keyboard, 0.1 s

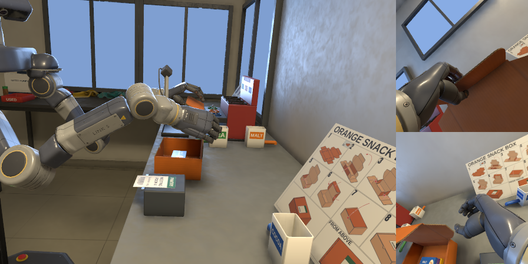R 32 199 821, 23 50 83, 96 0 -27, 30, tips 15 24 124, 21 70 125, 4 70 125, -12 70 122, -28 73 109. L 13 170 1087, 88 48 -1, -48 87 10, 20, tips 15 -29 124, 21 -66 126, 4 -63 124, -13 -62 121, -28 -63 109. Base. Camera 1204, 1 25 97, 100 -6 0

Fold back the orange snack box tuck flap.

L> a13 r7 w2 k1 j2 z11 little 0 -2 0
